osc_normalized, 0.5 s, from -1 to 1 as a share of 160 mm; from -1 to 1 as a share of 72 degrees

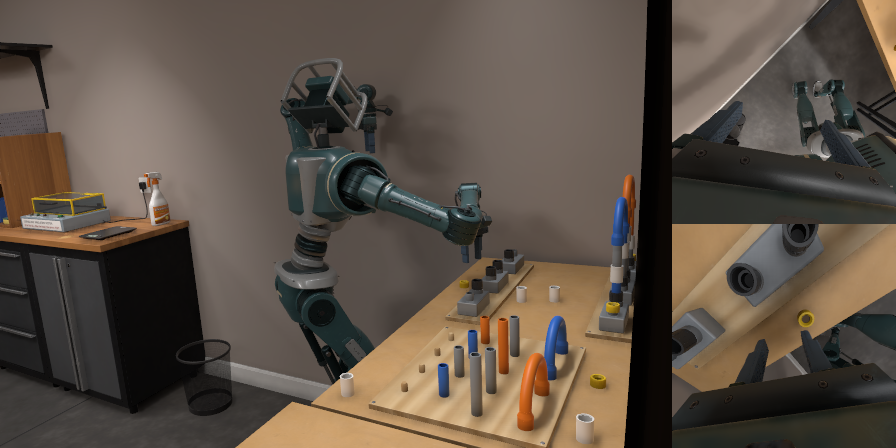R 427 -208 77, 1 -1 -100, -97 -26 0, 47. L 302 270 412, 0 -1 -100, -27 -96 1, 110. Base. Camera -539 -1703 585, 32 92 -21, 94 -34 -8

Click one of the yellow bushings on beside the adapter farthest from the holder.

[-0.244, -0.014, -0.184, -0.003, 0.002, 0.192, 0.15, 0.000, 0.000, 0.000, 0.000, 0.000, 0.000, -1.00, 0.000, 0.000, 0.000]
